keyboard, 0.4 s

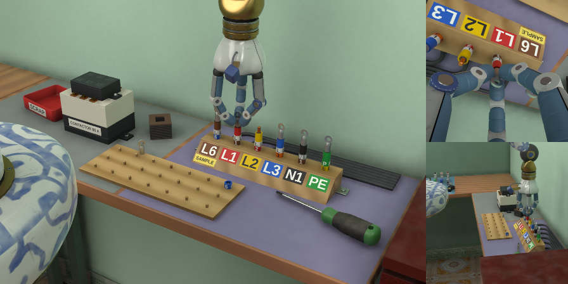R 47 438 892, 0 100 -1, -76 0 64, 7, tips 0 -12 147, 10 5 147, -10 6 147. Base. Camera 1243, 0 48 88, 100 -1 0

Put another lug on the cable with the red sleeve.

> z2 thumb 0 -2 0 index 3 2 1 middle -3 2 1
